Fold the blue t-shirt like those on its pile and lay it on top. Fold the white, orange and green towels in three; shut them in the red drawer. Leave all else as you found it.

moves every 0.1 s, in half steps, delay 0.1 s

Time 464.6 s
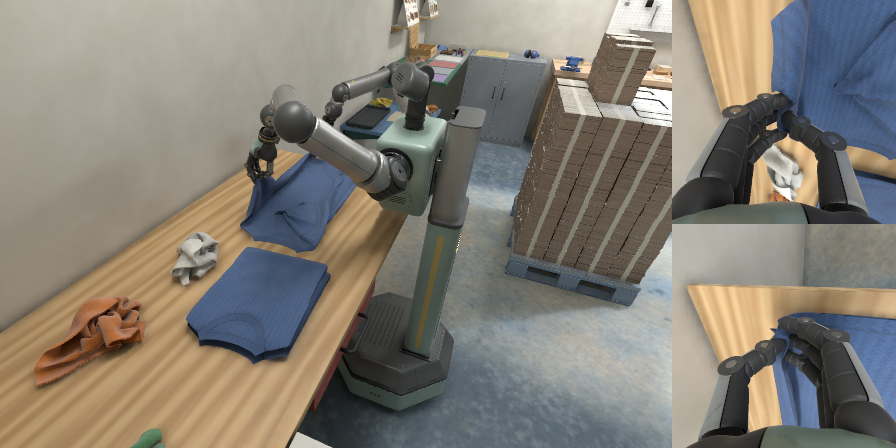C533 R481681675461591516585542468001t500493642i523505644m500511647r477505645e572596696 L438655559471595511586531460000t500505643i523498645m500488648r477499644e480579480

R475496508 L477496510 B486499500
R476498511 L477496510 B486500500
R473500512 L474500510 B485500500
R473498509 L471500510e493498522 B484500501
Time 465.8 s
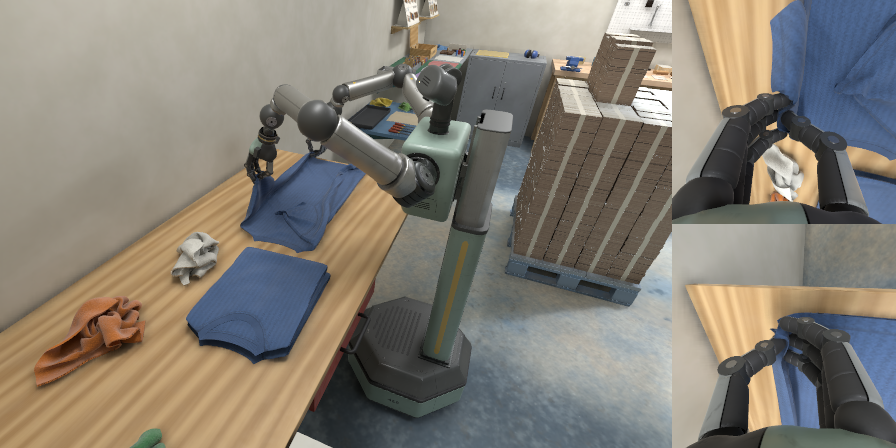C533 R480681675461591516585542468001t500493642i523505644m500511647r477505645e578595684 L437655558472595511586531460000t500505643i523498645m500488648r477499644e494579486

R474498510 L473496512502500501500e492506527 B484499500
R474498510 L473498512i500501500 B485500500
R474498510 L474500510 B485500500
R475498508 L475500508 B486500500
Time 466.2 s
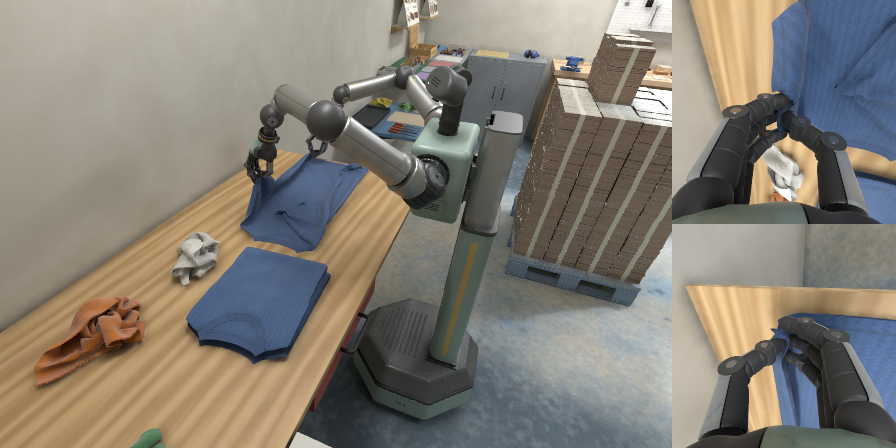C533 R481681675461591516585543468001t500493642i523505644m500511647r477505645e579596679 L438655559471595512586531460000t500505643i523498645m500488648r477499644e499580488

R477496507 L477498507 B487499500
R478498508 L478498508 B487499500
R480500509 L480498509 B488500501
R482498506 L484496508 B489500500
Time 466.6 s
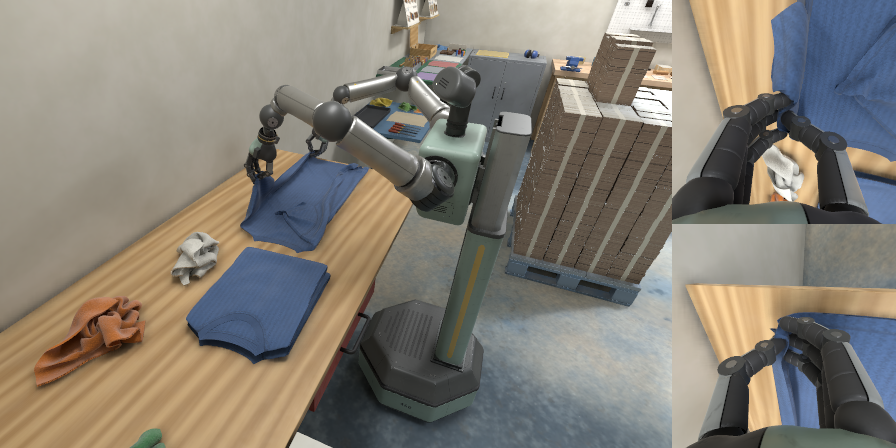C533 R481681675461591516585542468001t500493642i523505644m500511647r477505645e581596675 L437655559471595512586531460000t500505643i523499645m500488648r477499644e504581491

R481496505 L483498505 B490500500
R485498506 L483500505 B491500500
R489498504 L488498506 B492500500
R489498504 L489500504 B493499500
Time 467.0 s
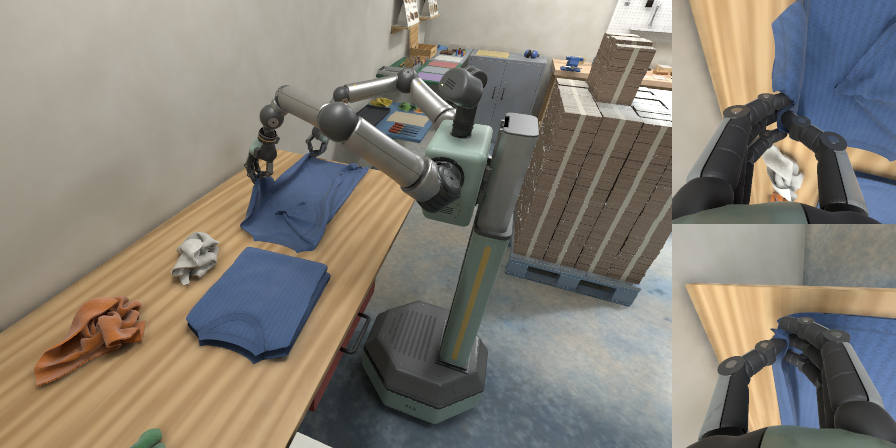C533 R480681675461590516585543468001t500493642i523505644m500511647r477505645e581597672 L437655558471595512586531460000t500505643i523499645m500488648r477499644e507582493

R492498504 L493498502 B494499500
R495498503 L493496502 B495500500
R496498502 L496498502
B498500500
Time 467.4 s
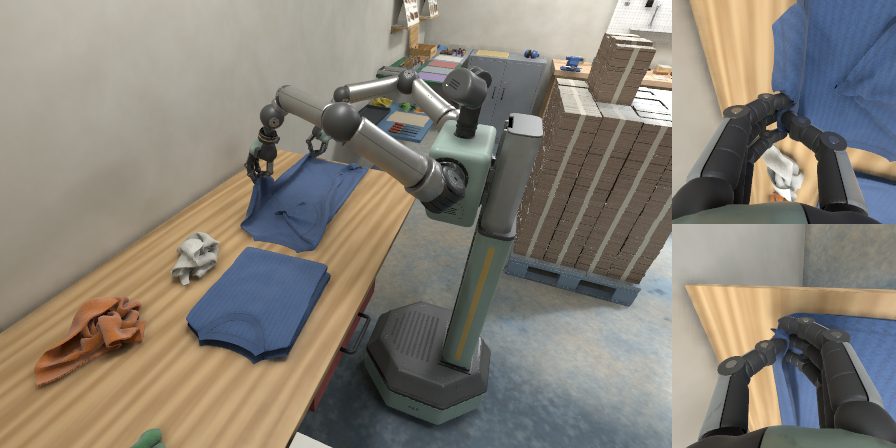C533 R481681675461590516585543468001t500493642i523505644m500511647r477505645e582598670 L438655559471595512586531460000t500505643i523499645m500488648r477499644e509583495

L498500499
R501500498
hold
hold
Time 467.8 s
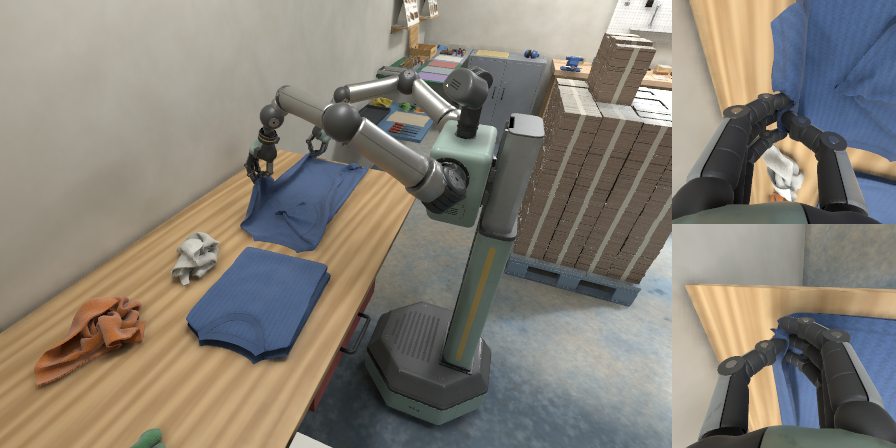C533 R481681675461590516585543468001t500493642i523505644m500511647r477505645e582598669 L438655559471595512586531460000t500505643i523499645m500488648r477499644e509583495

hold
R505498497502500507500 L520500491502500504500
R508498496504500514500 L539502483504500508500
R511498493508500516500 L546502481504500511500
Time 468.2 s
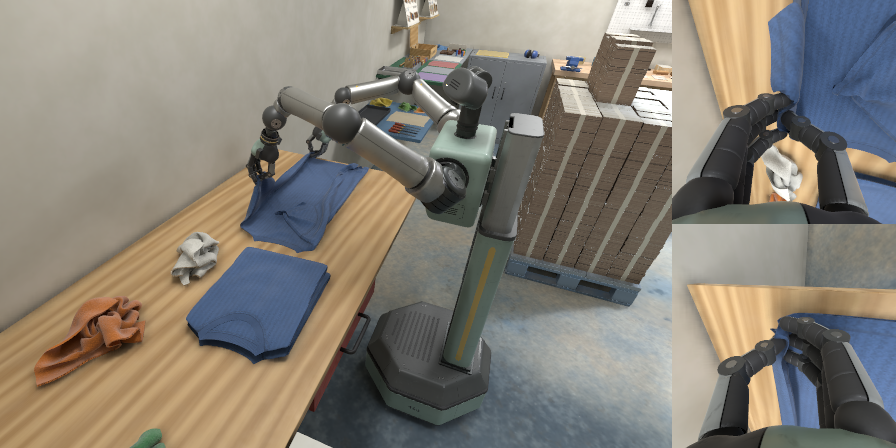C533 R481681675458589517583546469001t500493642i523505644m500511647r477505645e583598670 L440656558469594513586533460000t500505643i523499645m500488648r477499644e510583492

R511498493508500516500e524516522 L545504482504500511500
R508500493506500518500e526526526 L544510484505500509500
R507502495506500518500e527526524 L542514482504500508500
R509502495506500518500 L541516481504500508500
